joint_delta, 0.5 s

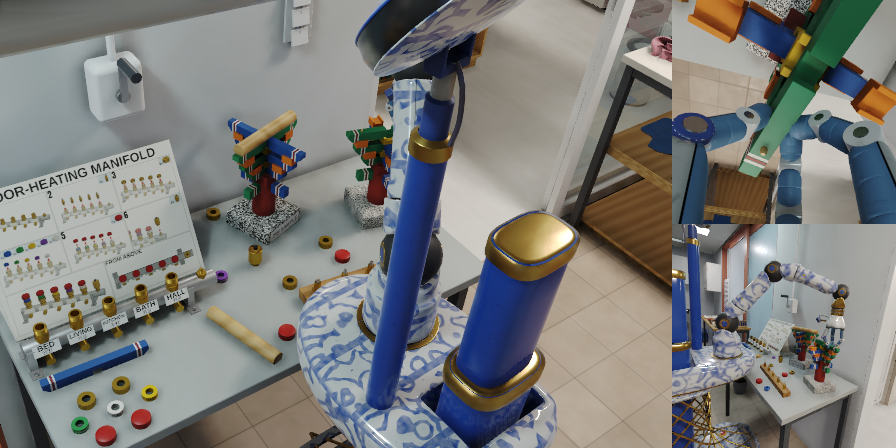R joints 33 33 -15 77 9 72 -30, 447 -358 989, -1 1 -100, 95 -32 -1, 10, tips 0 -18 145, 6 9 142, -4 9 142. Torso joints 490. Base. Camera -596 801 1964, 56 -52 -64, -62 -78 9

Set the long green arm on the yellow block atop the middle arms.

R501515500478498522503515t500532479i475479474m526478473 B500500500
